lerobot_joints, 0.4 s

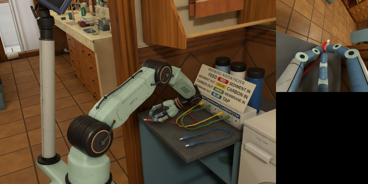R joints -4 55 67 -138 -88 97, 471 203 751, -51 65 -56, 51 76 42, 10, tips 0 -8 150, 17 10 147, -8 9 150. Torso joints 137. Base. Camera -432 -716 1487, 60 69 -41, 73 -68 -7
{"j1.pos": -3.5, "j2.pos": 54.5, "j3.pos": 66.7, "j4.pos": -137.6, "j5.pos": -87.7, "j6.pos": 97.3, "grip.pos": 7, "thumb_x.pos": 0.0, "thumb_y.pos": -7.7, "thumb_z.pos": 149.9, "index_x.pos": 16.9, "index_y.pos": 9.5, "index_z.pos": 146.7, "middle_x.pos": -7.7, "middle_y.pos": 9.3, "middle_z.pos": 149.7, "t1.pos": 137.1, "forward.pos": 0.0, "left.pos": 0.0, "turn_left.pos": 0.0}

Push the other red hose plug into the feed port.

{"j1.pos": -3.1, "j2.pos": 53.4, "j3.pos": 67.0, "j4.pos": -136.3, "j5.pos": -87.5, "j6.pos": 98.8, "grip.pos": 0, "thumb_x.pos": 0.0, "thumb_y.pos": 0.0, "thumb_z.pos": 146.2, "index_x.pos": 17.0, "index_y.pos": 9.9, "index_z.pos": 146.9, "middle_x.pos": 3.0, "middle_y.pos": -5.3, "middle_z.pos": 141.1, "t1.pos": 137.2, "forward.pos": 0.0, "left.pos": 0.0, "turn_left.pos": 0.0}
